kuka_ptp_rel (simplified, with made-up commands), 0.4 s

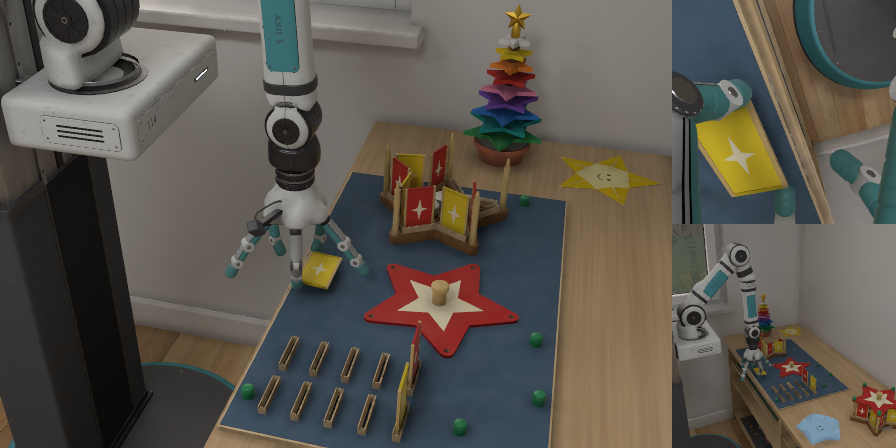R joints 0 37 140 1 3 -107, 364 2 798, 0 0 -100, -28 96 0, 82, tips 0 -50 147, 103 -33 137, 27 37 146, -30 43 147, -105 -34 136. Torso joints 725. Base. Camera 691 -1012 1561, -21 81 -54, 97 25 0

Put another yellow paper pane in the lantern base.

PTP_REL {A1 0.03, A2 -0.07, A3 -0.21, A4 0.04, A5 0.27, A6 -0.07}
GRIP(68.9)
SET_thumb({thumb_x 0.0, thumb_y -1.8, thumb_z 0.9})
SET_index({index_x 3.7, index_y -0.8, index_z -2.7})
SET_middle({middle_x 0.9, middle_y 0.9, middle_z 1.1})
SET_ring({ring_x -1.4, ring_y 1.6, ring_z 0.7})
SET_little({little_x -0.1, little_y -0.5, little_z -0.7})
